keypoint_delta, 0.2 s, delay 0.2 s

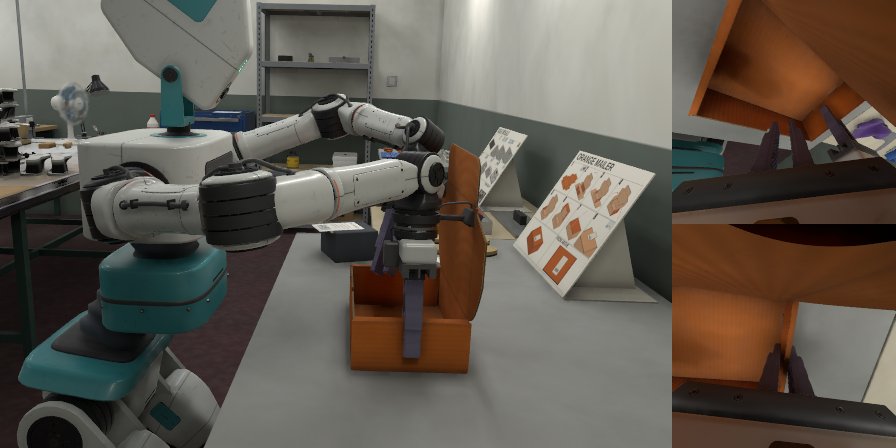R 121 381 859, 0 100 -9, -2 -9 -100, 12. L 90 307 1018, -28 82 -49, 69 -18 -70, 18. Base. Camera 421, 1 22 97, 100 -2 0

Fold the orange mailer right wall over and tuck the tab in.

R500513503500500488500499497 L490513485510470466506468447 B500500500
